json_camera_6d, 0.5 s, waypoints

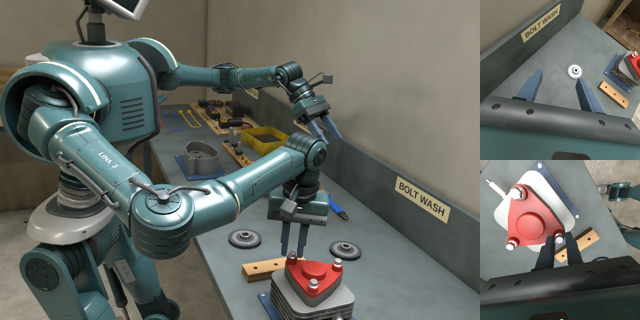R 104 178 858, -6 92 37, -99 -11 10, 20. L 237 -55 1138, 51 85 -16, -65 26 -71, 60. Base. Camera 606, 5 -93 -37
{"right": {"position": [0.104, 0.178, 0.858], "rotation": [-0.130, 0.365, -0.922, -0.990, -0.107, 0.097], "gripper": 0.020}, "left": {"position": [0.237, -0.055, 1.138], "rotation": [0.559, -0.463, -0.688, -0.654, 0.263, -0.709], "gripper": 0.060}, "base": [0.000, 0.000, 0.000]}

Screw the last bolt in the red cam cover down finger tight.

{"right": {"position": [0.103, 0.177, 0.859], "rotation": [0.864, 0.238, -0.444, -0.500, 0.298, -0.813], "gripper": 0.024}, "left": {"position": [0.237, -0.055, 1.138], "rotation": [0.559, -0.464, -0.688, -0.654, 0.263, -0.709], "gripper": 0.060}, "base": [0.000, 0.000, 0.000]}
